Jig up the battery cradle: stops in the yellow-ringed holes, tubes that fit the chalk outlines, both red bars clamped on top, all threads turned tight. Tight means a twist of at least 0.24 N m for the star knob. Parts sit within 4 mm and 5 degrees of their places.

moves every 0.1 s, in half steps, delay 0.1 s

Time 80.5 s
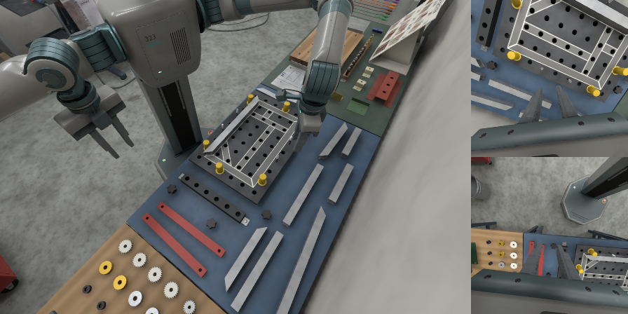C558 R417628336500600500562500578038e338587321 L548656359500600501499499600036e563572443

L534514477499460498500
L519514488499478498500
L509508496
hold
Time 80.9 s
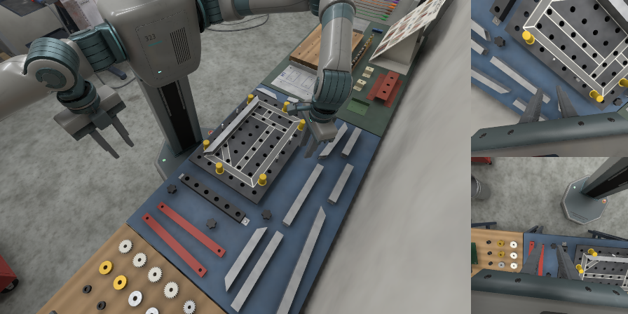C558 R417628336500600500562499578038e338587321 L553658355500600500477500597036e561573439

hold
hold
B502497500
B506490500
B513479500
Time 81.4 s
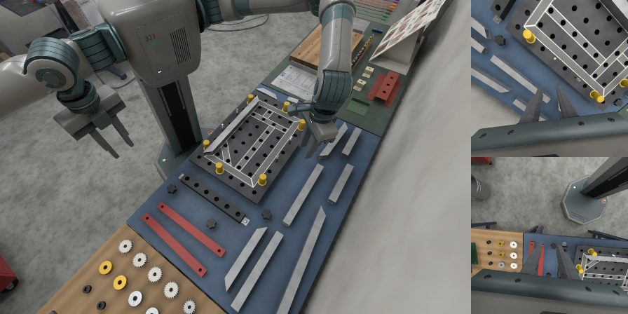C558 R417628336500600500562500578038e337587320 L554658355500600500477500597036e561574438

B520468500
B525458500
B529452500
B531448499
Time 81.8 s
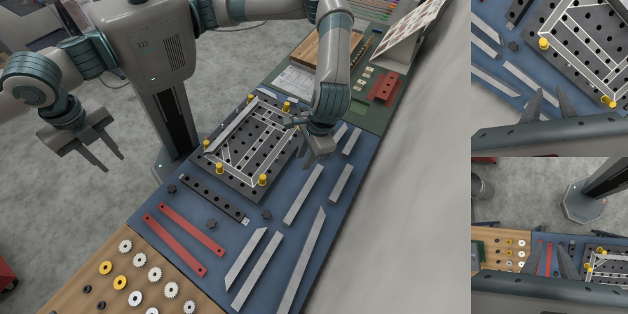C558 R412628322500600500562500578038e332587306 L549658341500600500477500597036e555574424

B532447499
B531448500
B529452500
B525458500
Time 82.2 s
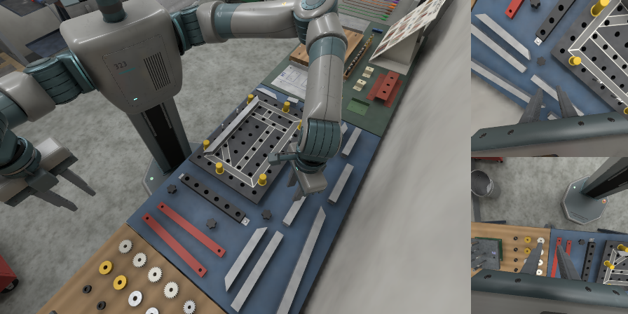C558 R401628297501600500562499578038e322587281 L538658315500600500477500597036e546574399

B521466500
B515475500
B508486500
hold
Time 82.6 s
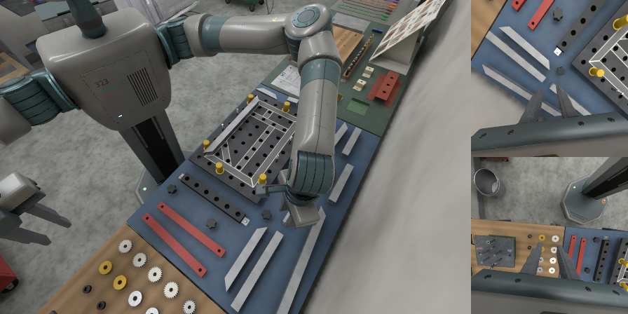C558 R394628279501600501562499578038e316586264 L531658298501600500477500597036e539573382

hold
hold
hold
hold
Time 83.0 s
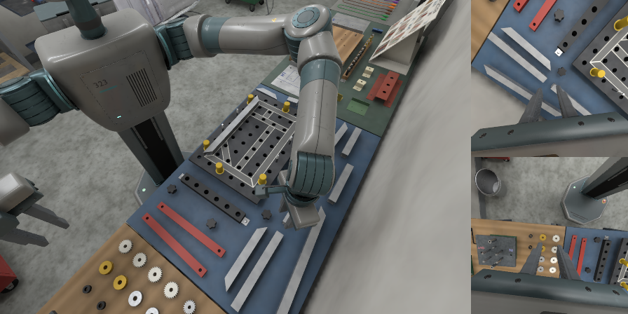C558 R395627280500600500562500578038e315586263 L531658298500600500477500597036e539573381

hold
hold
hold
hold
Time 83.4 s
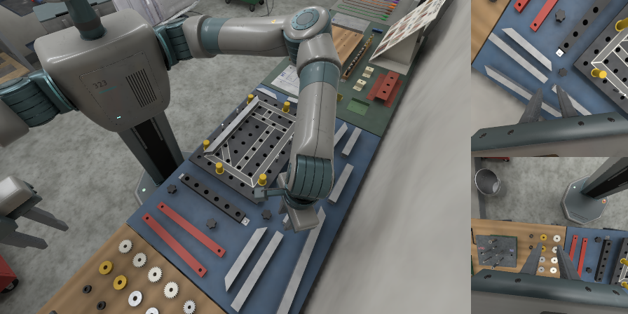C558 R394628278501600500562499578038e315587263 L531658297500600500477500597036e538574381

hold
hold
hold
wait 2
L513498495497486497500
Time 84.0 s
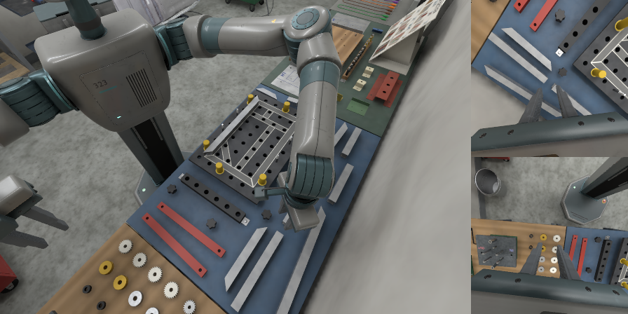C558 R394628279501600500562499578038e315587263 L531658297500600500477500597036e538574381

L526498485495472493500
L544498471492454492500
L555498461493440494500
L564498456494430496500
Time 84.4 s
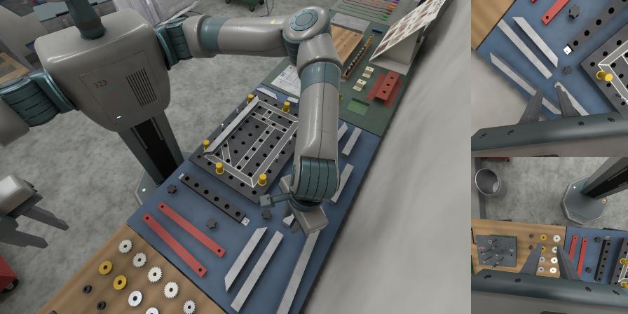C558 R394628279501600500562499578038e315587263 L536658294504600498460503592036e538574380

L565498453495426498500e472520449
L562498456495430498500e470518450
L555498461495436498500
L545498472496450500500
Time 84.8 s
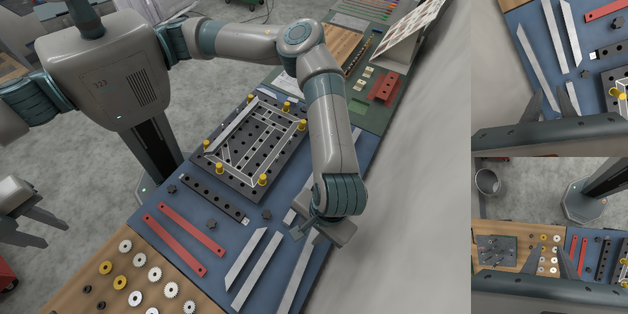C558 R394628279500600500562500578038e315586263 L546658286505600497426506567036e534576373

L533498481496464500500
L519500490496478500500
L509500496497490499500
hold
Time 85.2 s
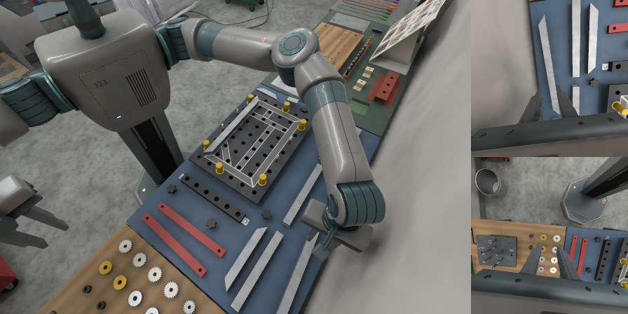C558 R394628279500600500562499578038e315586263 L552658282506600497414507551036e531579368

hold
hold
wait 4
L492516492
L483538481
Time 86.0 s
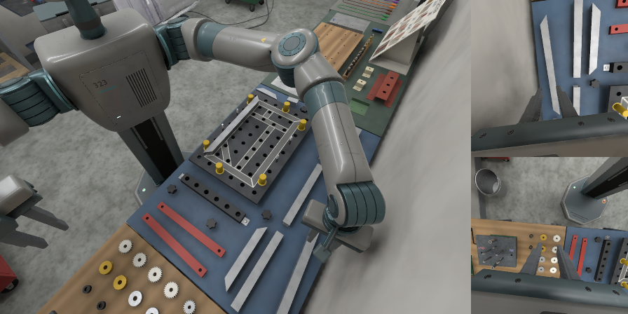C558 R394628279501600500562499578038e315586263 L552658282506600496414507550036e531579368

L475572467501500502500
L472596464e468570446
L479612472e471576452
L487610484
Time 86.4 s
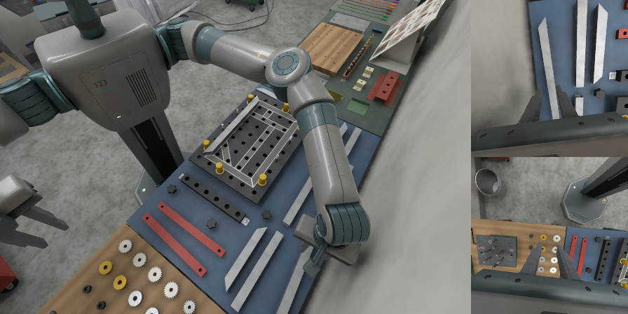C558 R394628279500600500562499578038e315586263 L548671276505600497414506550036e528586362

L493592494
L498570501
L499540503
hold
